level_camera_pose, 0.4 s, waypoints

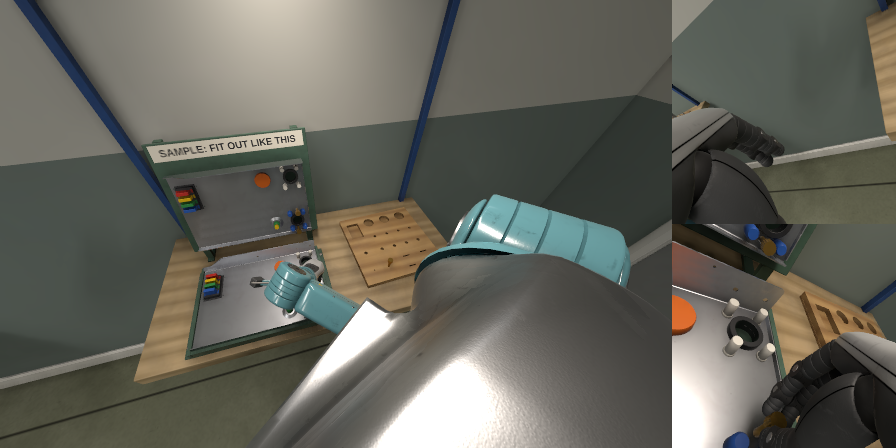R -68 579 311, -3 100 -1, 40 2 91, 7, tips 14 35 124, 24 57 125, 6 58 125. L -447 378 -98, 0 100 0, 76 0 -65, 96, tips 15 12 123, 21 -106 124, 4 -106 125. Base. Head -50 46. Camera 633, 0 72 69, 100 0 0
R483645328497600499540502591007t500500500i500500500m500500500 L388595225500600500576500435096t500500500i500500500m500500500 B500500500 E500500

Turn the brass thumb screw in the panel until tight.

R483645328497600499538502592014t500497500i500503500m500503500
